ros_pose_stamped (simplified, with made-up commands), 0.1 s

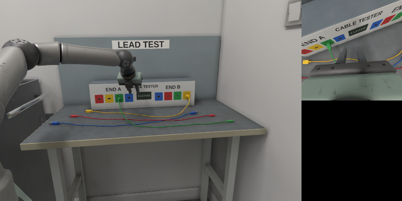R 737 209 119, 57 27 -78, 43 -90 0, 31. Camera 13 -432 334, 78 57 -27, 59 -81 -2
pose: {position: {x: 0.7367, y: 0.2089, z: 0.1194}, orientation: {x: -0.919, y: -0.209, z: -0.325, w: 0.075}}
gripper: {position: 0.0314}

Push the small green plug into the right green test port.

pose: {position: {x: 0.7464, y: 0.1750, z: 0.1224}, orientation: {x: -0.911, y: -0.154, z: -0.377, w: 0.062}}
